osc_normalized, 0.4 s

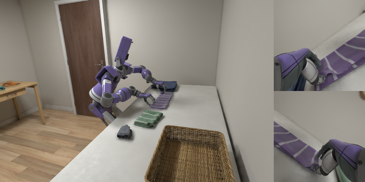R 498 -161 821, 48 3 -88, 88 4 48, 32, tips 15 23 124, 21 70 125, 4 70 125, -13 70 122. L 523 226 825, 37 -1 -93, -93 4 -37, 32, tips 15 -23 124, 21 -70 125, 4 -70 126, -13 -70 121. Base. Camera 878 -1534 1393, -34 89 -30, 94 34 -5

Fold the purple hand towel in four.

[-0.019, -0.003, 0.182, -0.055, 0.143, 0.262, 0.33, 0.000, 0.000, 0.000, 0.000, 0.000, 0.000, 0.000, 0.000, 0.000, 0.000, 0.000, 0.000, -0.020, 0.026, 0.188, 0.012, 0.098, -0.145, 0.34, 0.000, 0.000, 0.000, 0.000, 0.000, 0.000, 0.000, 0.000, 0.000, 0.000, 0.000, 0.000, 0.000, 0.000, 0.000]
